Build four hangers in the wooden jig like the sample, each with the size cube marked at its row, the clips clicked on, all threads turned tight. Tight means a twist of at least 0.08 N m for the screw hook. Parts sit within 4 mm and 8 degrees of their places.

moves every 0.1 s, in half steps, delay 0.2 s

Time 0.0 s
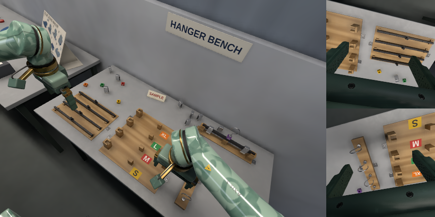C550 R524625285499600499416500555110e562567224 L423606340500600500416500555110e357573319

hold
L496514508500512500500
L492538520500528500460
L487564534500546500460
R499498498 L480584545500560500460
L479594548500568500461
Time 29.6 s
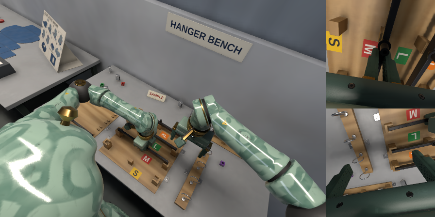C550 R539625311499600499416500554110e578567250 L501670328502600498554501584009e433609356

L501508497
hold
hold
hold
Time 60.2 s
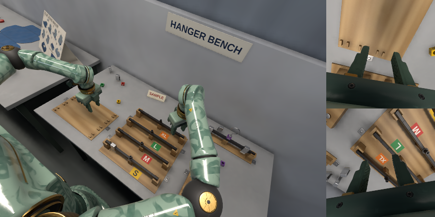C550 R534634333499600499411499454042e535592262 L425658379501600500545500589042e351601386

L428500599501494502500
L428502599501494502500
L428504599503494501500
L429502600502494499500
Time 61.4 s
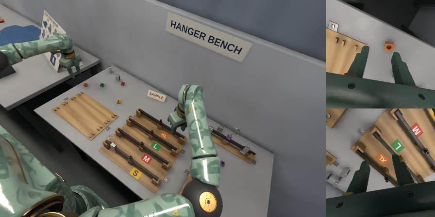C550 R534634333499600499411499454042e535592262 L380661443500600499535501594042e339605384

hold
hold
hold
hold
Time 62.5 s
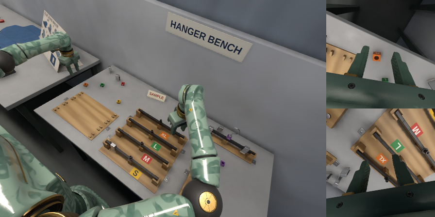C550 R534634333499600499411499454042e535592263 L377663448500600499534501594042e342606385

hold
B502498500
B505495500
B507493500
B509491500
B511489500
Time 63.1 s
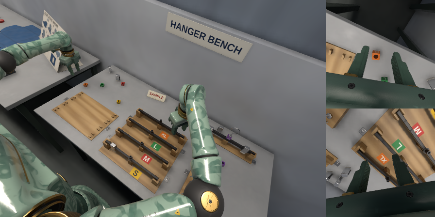C550 R537634333499600499411499454042e538592263 L379663448500600500534501594042e344606385

B514488500
B515486500
B517484500
B518482500
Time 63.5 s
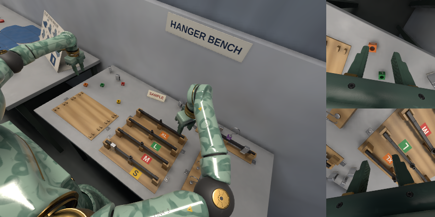C550 R544634335499600499411499454042e545592265 L387663450500600499534501594042e352606387

B520481499
B521480499
B522479500
B522479500
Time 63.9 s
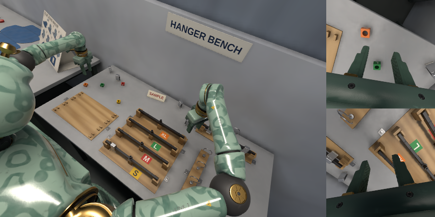C550 R556634338499600499411499454042e557592268 L399663453500600500534501594042e363606390

B523478500
B523478500
B523478500
B522479499
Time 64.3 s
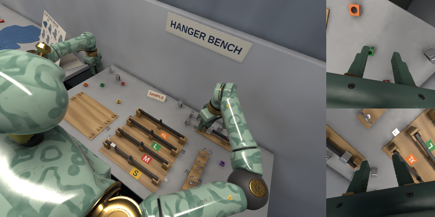C550 R569634341499600499411499454042e570592271 L412663456500600499534501594042e377606393

B522479500
B521480500
B520481500
B518482499
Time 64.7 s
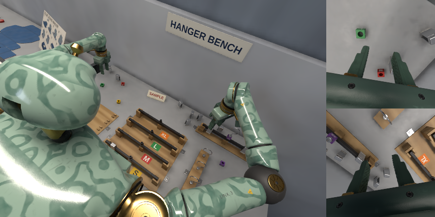C550 R582634344499600499411499454042e583592274 L425663459500600499534501594042e390606396

B517484500
B515486500
B513487500
B511489500
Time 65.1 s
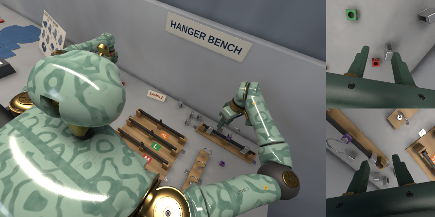C550 R592634346499600499411499454042e593592276 L435663462500600499534501594042e400606399

B510491500
B507494500
B505496500
hold
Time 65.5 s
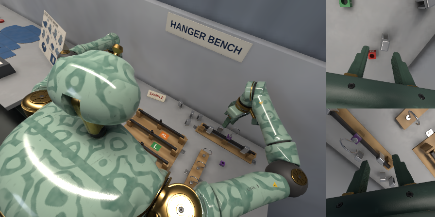C550 R598634348499600499411499454042e598592278 L441663463500600499534501594042e405606400

hold
hold
hold
hold
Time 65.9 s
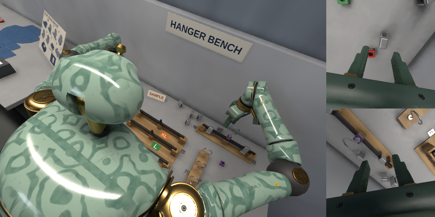C550 R598634348499600499411499454042e599592278 L441663463500600499534501594042e406606400

L498522505500494500500
L495546510502490499500
L497558510
L497556503
L500544500
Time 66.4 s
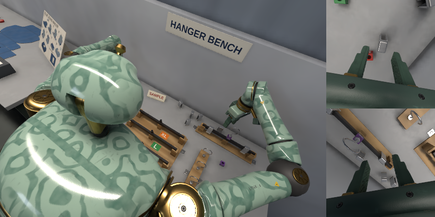C550 R598634348499600499411499454042e599592278 L441670465500600500530500595042e408610400

L500530500
L499516498
L499504498
hold
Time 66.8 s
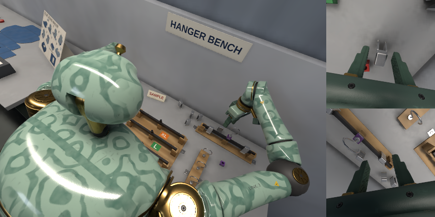C550 R598634348499600499411499454042e599592278 L441678465500600500530500595042e410613400

hold
hold
L500498500500498500460
L499498498500498500460
L499498498500500500460
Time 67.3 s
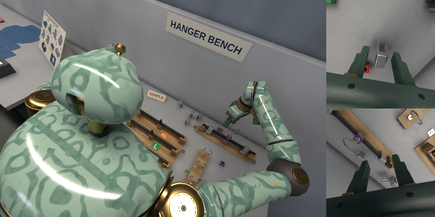C550 R598634348499600499411499455042e599592278 L441679465500600500529500596040e410613400

hold
L500496500
L500480500
L502462495
L518452473500502500500
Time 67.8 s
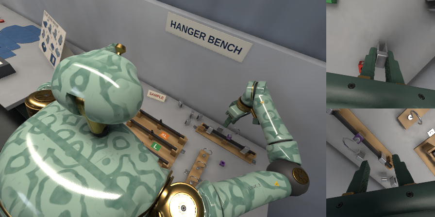C550 R598634348499600499411499454042e599592278 L441678465500600500529500596017e410612400

L534450446500506500500
L549456422500508500500
L559462408498508501500e466478493
L565470401497508499500e480476498
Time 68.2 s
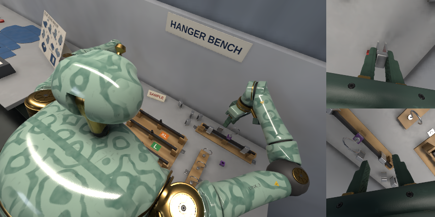C550 R598634348499600499411499455042e599592278 L446668458500600501532499595017e401609399

L565474401497508499500e492482501
L565478401498510501500
L567478401498510501500
L567480399497510499500
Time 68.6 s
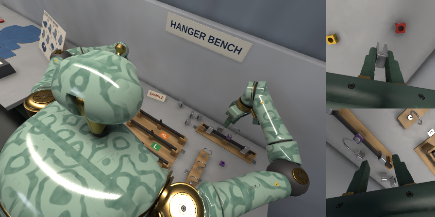C550 R598634348499600499411499455042e599592278 L460662437500600501538499593017e398605399

L567482399497508499500
L567484399498508501500
L569486398498510501500
L569488398497510499500
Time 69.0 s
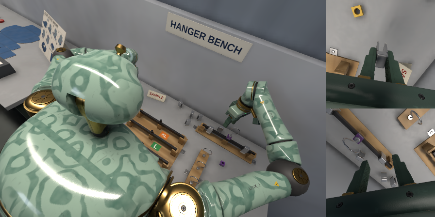C550 R598634348499600499411499454042e599592278 L474658416500600501544499590017e404602400

L567490401497510499500
L564494404498508501500
L559498412500508500500
L545506429499506498500
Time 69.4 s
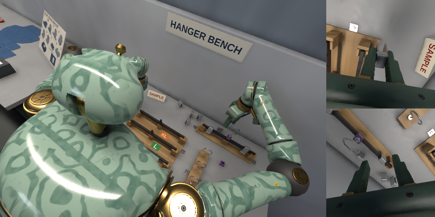C550 R598634348499600499411499454042e599592278 L488656394500600500550500586017e419600402

L531512449499504498500
L517510475
L506506492
hold
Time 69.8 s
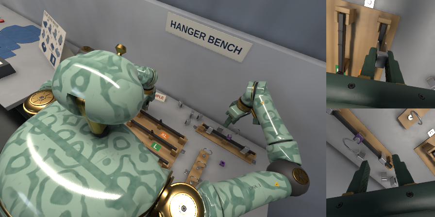C550 R598634348499600499411499454042e599592278 L497657381500600500554500584017e428600402

hold
hold
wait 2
L498500501
hold
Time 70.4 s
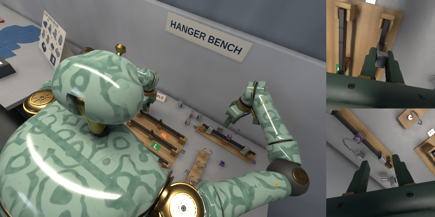C550 R598634348499600499411499454042e599592278 L497658380500600500553500584017e428600402

hold
L497498499
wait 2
L500506500
L500512500
L497518499
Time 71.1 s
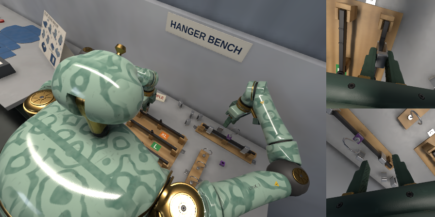C550 R598634348499600499411499455042e599592278 L497658381500600500553500585017e428601402

L497522499
L499524498
L500526500
L500526500
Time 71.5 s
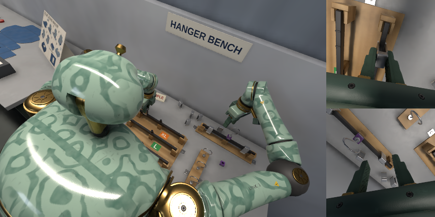C550 R598634348499600499411499454042e599592278 L497663380500600500553500585017e428604402

L497526499
L499526498
L500524500
L500522500
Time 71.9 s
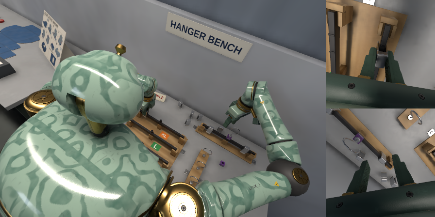C550 R598634348499600499411499454042e599592278 L497669380500600500554500584017e428608402

L499520498
L497522499
L497526499
hold
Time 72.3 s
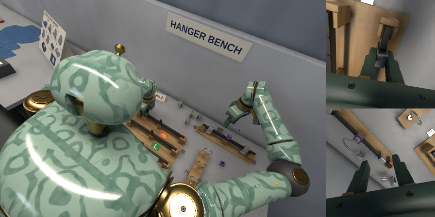C550 R598634348499600499411499454042e599592278 L497671381501600500553499585017e428610401

hold
L497512499
L497500499500500500519
L497498499
hold
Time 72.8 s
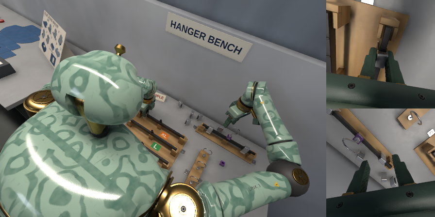C550 R598634348499600499411499455042e599593278 L497672381500600500553500585032e428610401

L499496498
R503502503499498498500 L500492500
R516518522496482493500 L500470500
R530534543492466488500 L496442501
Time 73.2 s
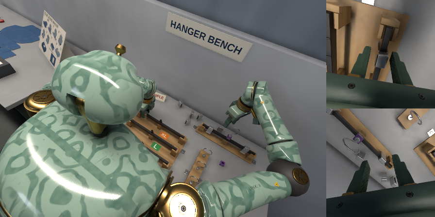C550 R599634348500600499411499454042e599592278 L497671380500600500553500585036e428609401

R544554561487454486500 L483426512500496500500
R551568569483446482500 L465424527500492500514
R548580566483448482500 L441432544498488501500
R540582556487456486500 L422440556498484501500
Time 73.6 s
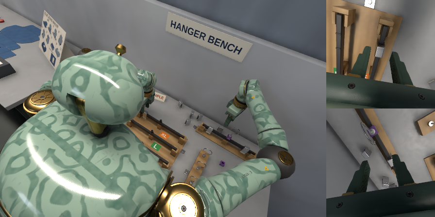C550 R607645360510599491430501428042e593593294 L493657383501600501551499586042e423599402

R525574536490470491500 L412448564500482500500
R513558519496484495500 L409454567501482502500
R506532506499494496500 L407462568499482503500
R503510501 L407466568499482503500
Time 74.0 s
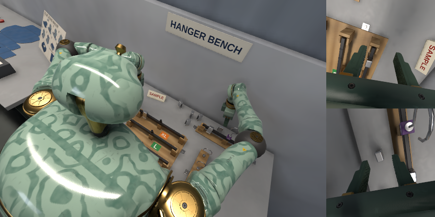C550 R613661369519597487449498414042e586601306 L475645397501600500540499592050e403593400

L404468571501480502500
L404472571501480502500
L409476567500482500500
L416478563500482500500
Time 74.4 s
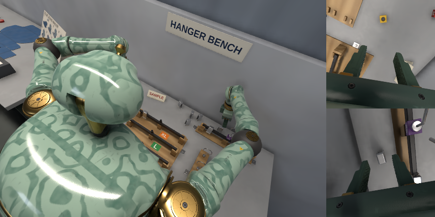C550 R613662369520597487449499414042e585601307 L456638412500600500526500596050e386592393

L429482552501486502500
L447488537499490503500
L473494520501494502500
L491498505
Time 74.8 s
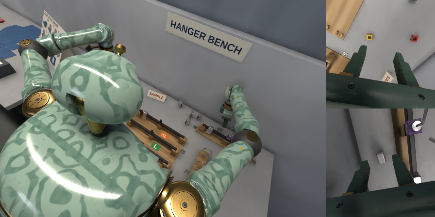C550 R613662369520597487449499414042e585601306 L441634423501600499516501599050e378592389

hold
hold
R500522500502490499500
R502546499502480499500
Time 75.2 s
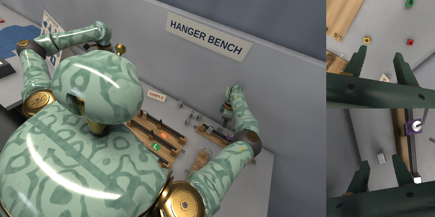C550 R613663369520597487449499414042e585601306 L439634424500600500515500599050e378592389

R504556499500484500500
R502554499
R498544501
R498532501
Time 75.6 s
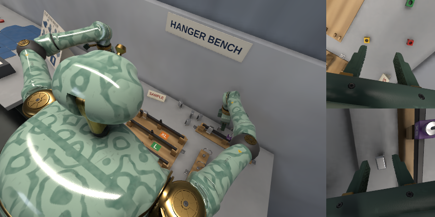C550 R614674369521597489458499409042e585608306 L440634424500600500515500599050e378592389

R500516500
hold
hold
R499498498500500500460
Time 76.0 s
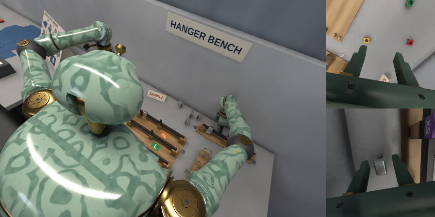C550 R614678369521597489458499409042e584610307 L440634424500600500515500599050e378592389

R499498498500500500460
R499498498500500500460
hold
R500496500
R500480500
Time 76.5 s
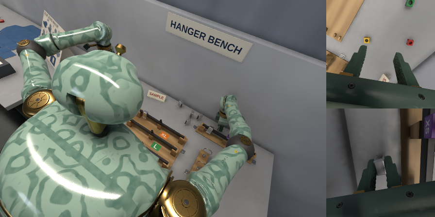C550 R614678369521597489458499409017e585610306 L440634424500600500515500599050e378592389

R497458499
R492434496
R483416493500502500500
R463408490
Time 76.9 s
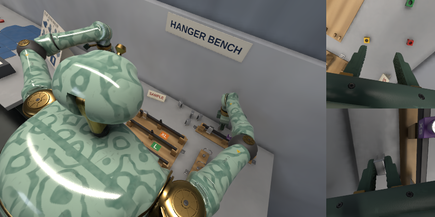C550 R613670369522597489458499409017e586605305 L440634424500600500515500599050e378592389

R440410485501504502500
R418426477499506503500
R402446474498506501500
R391466472498506501500
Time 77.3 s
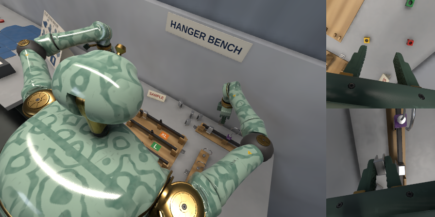C550 R601651366521597489456500410017e590594300 L439634424500600500515500599050e378592389

R387480471499506503500
R385494472499506503500
R383504473498506501500
R382514471498508501500
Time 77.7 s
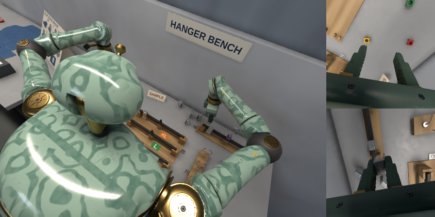C550 R578646360521597488452500412017e590591299 L440634424500600500515500599050e378592389

R385520472501508502500
R392528474501506502500
R403532476499504503500
R424536482499504503500
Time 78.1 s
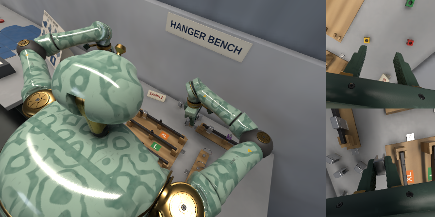C550 R554650354521597487448500415017e587595305 L440634424500600500515500599050e378592389

R449534486
R474524492
hold
R498502501
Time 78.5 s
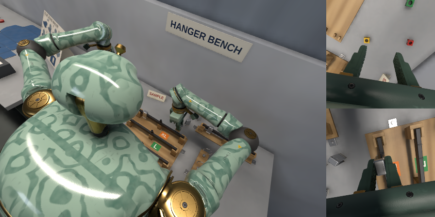C550 R542657352520597486446499416017e583601309 L440634424500600500515500599050e378592389

R500500500
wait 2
R502504499
R503510501499502498500
R501518502
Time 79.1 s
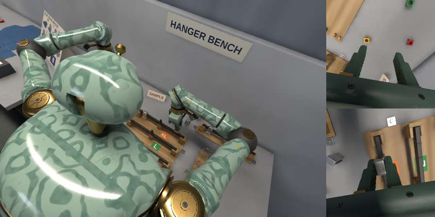C550 R542657352520597486446499416017e583602309 L439634424500600500515500599050e378592389

R498522501
R499526498
R499526498
R499526498
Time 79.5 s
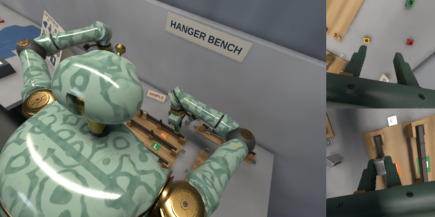C550 R542662352520597486445499416017e582605310 L439634424500600500515500599050e378592389

R499526498
R500526500
R500524500
R500522500
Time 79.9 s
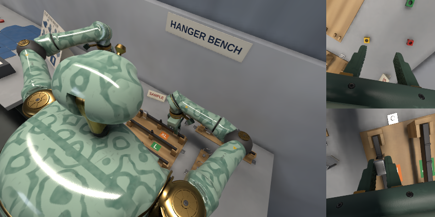C550 R542668352520597486445499416017e582609310 L439634424500600500515500599050e378592389

R500520500
R499522498
R499524498
R502524499
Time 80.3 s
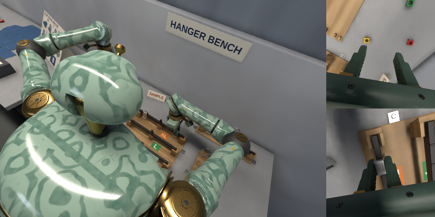C550 R542670352520597486445499416017e582610310 L439634424500600500515500599050e378592389

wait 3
R499512498
R499500498500500500519
R499498498
hold
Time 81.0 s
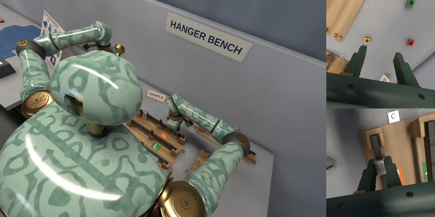C550 R542671352520597486445499416017e582610310 L439634424500600500515500599050e378592389

R499496498
R499492498
R500470500
R503446503500500500512
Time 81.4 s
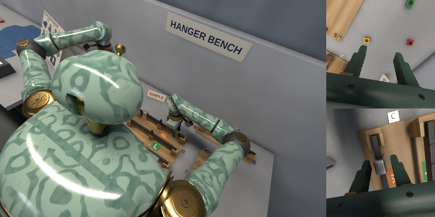C550 R542670352520597486445499416036e582610310 L439634424500600500515500599050e378592389

R517440526501498504500
R537448553505496509500
R555464579506494513500
R563474590507492514500
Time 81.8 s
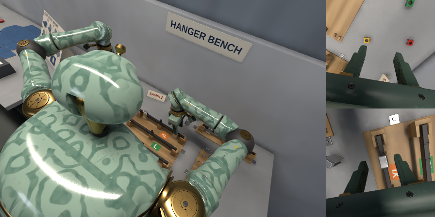C550 R545660356519597487446499416048e583602310 L439634424500600500515500599050e378592389

R567482595509492514500
R567490597509492514500
R564498594509492514500
R560504587510492511500
